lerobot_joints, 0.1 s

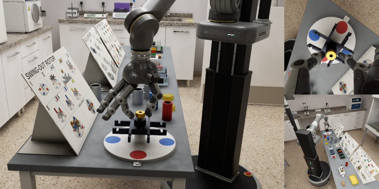R joints -4 67 1 53 -20 70 14, 790 56 122, 0 0 -100, 88 -48 0, 39, tips 0 -32 176, 30 125 157, 0 30 178, -30 124 157. Torso joints 914. Base. Camera 1546 628 519, -75 -56 -34, -60 80 2
{"j1.pos": -3.9, "j2.pos": 67.2, "j3.pos": 1.1, "j4.pos": 53.2, "j5.pos": -20.5, "j6.pos": 69.9, "j7.pos": 14.2, "grip.pos": 25, "thumb_x.pos": 0.0, "thumb_y.pos": -32.0, "thumb_z.pos": 176.1, "index_x.pos": 30.3, "index_y.pos": 124.5, "index_z.pos": 156.8, "middle_x.pos": 0.0, "middle_y.pos": 29.9, "middle_z.pos": 178.1, "ring_x.pos": -30.3, "ring_y.pos": 124.2, "ring_z.pos": 157.0, "t1.pos": 914.2, "forward.pos": 0.0, "left.pos": 0.0, "turn_left.pos": 0.0}

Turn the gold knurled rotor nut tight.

{"j1.pos": -2.0, "j2.pos": 67.3, "j3.pos": 5.1, "j4.pos": 53.1, "j5.pos": -24.8, "j6.pos": 70.2, "j7.pos": -6.6, "grip.pos": 25, "thumb_x.pos": 0.0, "thumb_y.pos": -32.1, "thumb_z.pos": 176.1, "index_x.pos": 30.3, "index_y.pos": 125.0, "index_z.pos": 156.8, "middle_x.pos": 0.0, "middle_y.pos": 30.0, "middle_z.pos": 178.0, "ring_x.pos": -30.3, "ring_y.pos": 123.9, "ring_z.pos": 157.6, "t1.pos": 914.2, "forward.pos": 0.0, "left.pos": 0.0, "turn_left.pos": 0.0}
